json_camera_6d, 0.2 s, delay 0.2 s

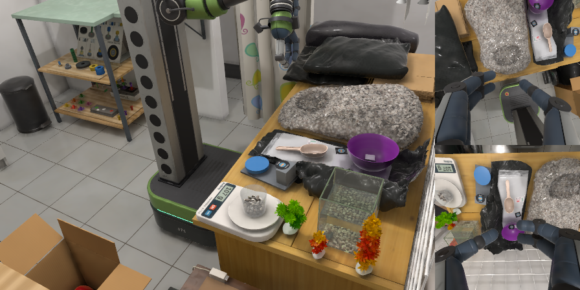R 205 -231 1112, 25 82 51, 42 -57 71, 27, tips 0 -23 130, 12 22 130, -12 22 130. L 248 -458 1370, 35 89 31, -73 46 -51, 40, tips 0 29 145, 12 -28 147, -12 -28 147. Base. Camera 1504, -10 -81 -58
{"right": {"position": [0.205, -0.231, 1.112], "rotation": [-0.874, -0.030, 0.485, 0.415, -0.566, 0.713], "gripper": 0.027, "thumb": [0.000, -0.023, 0.130], "index": [0.012, 0.022, 0.130], "middle": [-0.012, 0.022, 0.130]}, "left": {"position": [0.248, -0.458, 1.370], "rotation": [0.593, 0.044, -0.804, -0.726, 0.461, -0.510], "gripper": 0.040, "thumb": [0.000, 0.029, 0.145], "index": [0.012, -0.028, 0.147], "middle": [-0.012, -0.028, 0.147]}, "base": [0.000, 0.000, 0.000]}

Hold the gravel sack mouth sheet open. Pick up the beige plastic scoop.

{"right": {"position": [0.202, -0.231, 1.112], "rotation": [-0.873, -0.029, 0.486, 0.415, -0.568, 0.711], "gripper": 0.027, "thumb": [0.000, -0.023, 0.129], "index": [0.012, 0.022, 0.130], "middle": [-0.012, 0.022, 0.130]}, "left": {"position": [0.245, -0.458, 1.370], "rotation": [0.592, 0.043, -0.805, -0.726, 0.464, -0.508], "gripper": 0.040, "thumb": [0.000, 0.029, 0.146], "index": [0.012, -0.028, 0.147], "middle": [-0.012, -0.028, 0.147]}, "base": [0.019, 0.016, 0.012]}
